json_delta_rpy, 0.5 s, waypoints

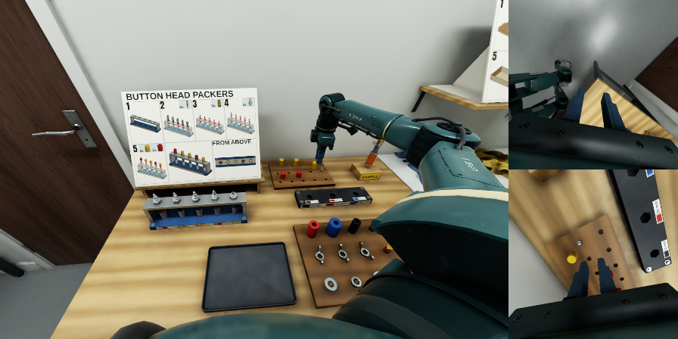R 478 -551 92, -2 -1 -100, -79 62 1, 17. L 330 329 238, 1 1 -100, 100 0 1, 29. Base. Head -30 39. Camera 103 -43 507, 67 -39 -63, -51 -86 0

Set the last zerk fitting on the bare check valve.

{"right": {"position": {"x": -0.8, "y": -36.2, "z": -31.6}, "rotation": {"roll": -0.5, "pitch": -0.1, "yaw": 12.9}}, "left": {"position": {"x": 0.0, "y": 0.1, "z": 0.0}}}
